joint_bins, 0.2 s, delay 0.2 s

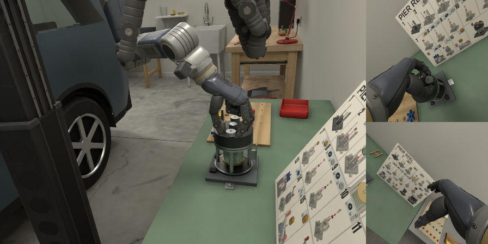R joints 92 49 -53 121 61 -100 1, 368 -392 1248, 0 0 -100, 100 0 0, 96, tips 15 -12 123, 21 106 124, 4 106 125, -13 107 122, -28 104 102. L joints -15 15 -38 85 -17 -71 47, 431 -64 992, -1 0 -100, -99 15 1, 29, tips 15 -24 124, 24 -69 126, 7 -69 125, -10 -40 60, -22 -39 55. Torso joints 817. Base. Camera 389 -649 1288, -11 90 -42, 99 8 -8

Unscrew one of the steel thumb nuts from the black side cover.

128 128 128 128 128 128 128 255 128 128 128 128 128 128 128 128 128 128 128 128 128 128 128 153 138 121 120 196 130 27 76 128 128 128 128 128 128 128 128 128 128 128 129 128 129 129 128 128 128 128
